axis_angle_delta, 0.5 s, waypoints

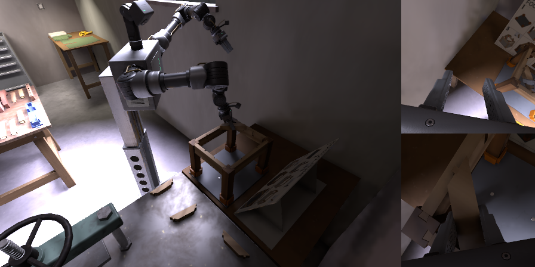R 555 -119 1075, 42 -2 -91, -8 -100 -1, 32. L 558 255 1406, 62 -29 -73, -42 -91 0, 45. Base. Camera 395 -1083 1801, -3 78 -63, 100 1 -4

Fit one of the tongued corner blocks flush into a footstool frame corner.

right position: -0.1 -0.1 -3.1; rotation: -0.01 1.00 0.04 2.0; gripper: 0.0
left position: 0.4 0.0 -0.1; rotation: -0.10 0.99 -0.01 0.2
base: 0.0 0.0 0.0
